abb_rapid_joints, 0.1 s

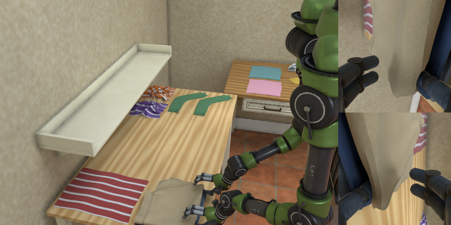R joints -23 -18 83 -14 -44 32, 448 -138 71, 90 -1 -44, 44 -1 90, 40, tips 0 -30 146, 12 28 147, -12 28 147. L joints -37 -13 79 -19 -47 47, 451 70 71, 90 -1 -43, -43 0 -90, 42, tips 0 31 145, 12 -29 147, -12 -28 146. Torso joints 838. Base. Camera 256 1016 1182, 24 -83 -51, -96 -26 -2
T_ROB_R: MoveAbsJ [-23.3,-17.9,83.1,-13.6,-44.3,32.2], vmax, fine, tool0;
T_ROB_R: g_MoveTo 40.4;
T_ROB_R: Set_thumb [0.0,-29.6,145.6];
T_ROB_R: Set_index [11.5,27.7,146.8];
T_ROB_R: Set_middle [-11.5,28.1,146.7];
T_ROB_L: MoveAbsJ [-36.6,-13.1,78.9,-19.1,-47.2,46.9], vmax, fine, tool0;
T_ROB_L: g_MoveTo 42.0;
T_ROB_L: Set_thumb [0.0,30.6,145.1];
T_ROB_L: Set_index [11.5,-28.5,146.6];
T_ROB_L: Set_middle [-11.5,-28.5,146.5];
Set_torso [837.5];
Set_base [0.0,0.0,0.0];

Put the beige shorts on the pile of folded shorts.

T_ROB_R: MoveAbsJ [-23.2,-17.8,83.8,-13.4,-44.9,31.9], vmax, fine, tool0;
T_ROB_R: g_MoveTo 53.1;
T_ROB_R: Set_thumb [0.0,-36.2,145.6];
T_ROB_R: Set_index [11.5,35.3,146.7];
T_ROB_R: Set_middle [-11.5,34.8,146.7];
T_ROB_L: MoveAbsJ [-36.4,-13.2,79.7,-18.9,-47.7,46.4], vmax, fine, tool0;
T_ROB_L: g_MoveTo 58.6;
T_ROB_L: Set_thumb [0.0,41.4,145.1];
T_ROB_L: Set_index [11.5,-35.2,146.5];
T_ROB_L: Set_middle [-11.5,-35.3,146.4];
Set_base [0.1,-0.1,0.0];
